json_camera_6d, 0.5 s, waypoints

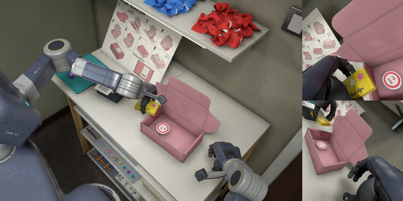R 204 199 856, -5 48 87, 3 -87 49, 32, tips 15 23 124, 24 70 126, 6 70 125, -10 40 67, -22 39 59. L -14 18 1028, -4 64 76, -42 68 -60, 50, tips 15 -13 125, 24 -78 125, 6 -78 126, -10 -43 56, -22 -41 51. Base. Camera 925, 4 -65 -76
{"right": {"position": [0.204, 0.199, 0.856], "rotation": [-0.998, -0.052, -0.034, 0.029, -0.874, 0.486], "gripper": 0.032, "thumb": [0.015, 0.023, 0.124], "index": [0.024, 0.070, 0.126], "middle": [0.006, 0.070, 0.125], "ring": [-0.010, 0.040, 0.067], "little": [-0.022, 0.039, 0.059]}, "left": {"position": [-0.014, 0.018, 1.028], "rotation": [0.906, 0.348, -0.241, -0.420, 0.681, -0.600], "gripper": 0.050, "thumb": [0.015, -0.013, 0.125], "index": [0.024, -0.078, 0.125], "middle": [0.006, -0.078, 0.126], "ring": [-0.010, -0.043, 0.056], "little": [-0.022, -0.041, 0.051]}, "base": [0.000, 0.000, 0.000]}

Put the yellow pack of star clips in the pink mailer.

{"right": {"position": [0.204, 0.199, 0.856], "rotation": [-0.998, -0.052, -0.034, 0.029, -0.874, 0.485], "gripper": 0.032, "thumb": [0.015, 0.023, 0.124], "index": [0.024, 0.070, 0.126], "middle": [0.007, 0.069, 0.125], "ring": [-0.010, 0.040, 0.067], "little": [-0.022, 0.039, 0.059]}, "left": {"position": [0.114, 0.100, 1.002], "rotation": [0.759, 0.514, -0.399, -0.650, 0.565, -0.509], "gripper": 0.035, "thumb": [0.016, -0.026, 0.123], "index": [0.023, -0.073, 0.124], "middle": [0.006, -0.071, 0.124], "ring": [-0.011, -0.043, 0.055], "little": [-0.021, -0.040, 0.052]}, "base": [0.000, 0.000, 0.000]}
